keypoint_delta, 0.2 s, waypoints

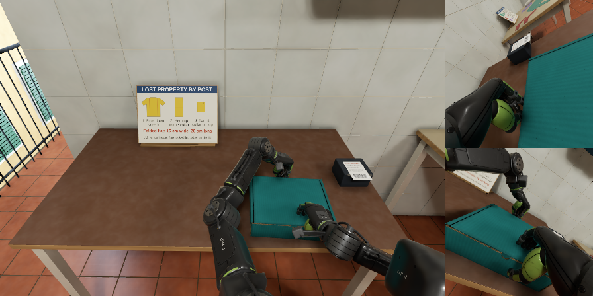R 261 689 505, -13 93 34, 10 -33 94, 55, tips 15 12 124, 21 82 126, 4 81 125, -13 83 122, -27 85 109. L 248 706 746, 9 100 4, -91 10 -41, 1, tips 9 -35 120, 26 -51 126, 4 -50 125, -13 -51 122, -27 -53 109. Base. Camera 1572, 0 60 80, 100 1 0

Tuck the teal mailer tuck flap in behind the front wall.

R501504500498497503497501494t500500500i500500500m501498500r500500500l500500500 L500500500504500502496501498t506473489i496516493m501508495r500499500l500500500 B500500500
